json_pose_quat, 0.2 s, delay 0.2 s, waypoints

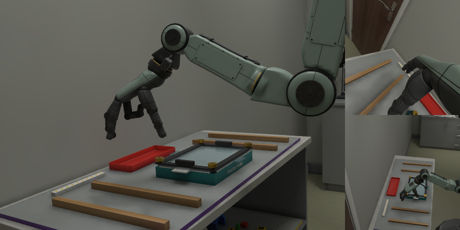R 593 -60 184, 0 0 -100, 100 0 0, 115, tips 19 -13 147, 30 125 149, 8 126 150, -13 48 80. Base. Camera 275 878 370, 22 -96 -15, -97 -22 -6
{"arm": {"position": [0.593, -0.060, 0.184], "rotation": [0.000, 0.707, 0.707, -0.001], "gripper": 0.115, "thumb": [0.019, -0.013, 0.147], "index": [0.030, 0.125, 0.149], "middle": [0.008, 0.126, 0.150], "ring": [-0.013, 0.048, 0.080]}, "base": [0.000, 0.000, 0.000]}

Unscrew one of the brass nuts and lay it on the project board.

{"arm": {"position": [0.593, -0.068, 0.181], "rotation": [0.000, 0.740, 0.672, -0.002], "gripper": 0.112, "thumb": [0.019, -0.009, 0.148], "index": [0.030, 0.118, 0.150], "middle": [0.008, 0.121, 0.150]}}
